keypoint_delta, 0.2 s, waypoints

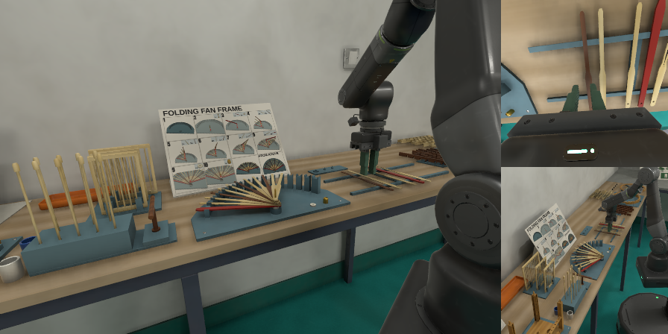R 352 225 694, -1 100 0, 95 1 33, 21. Base. Camera 266, -2 27 96, 100 6 0

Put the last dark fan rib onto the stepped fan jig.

R508512503502500501502500502 B500500500
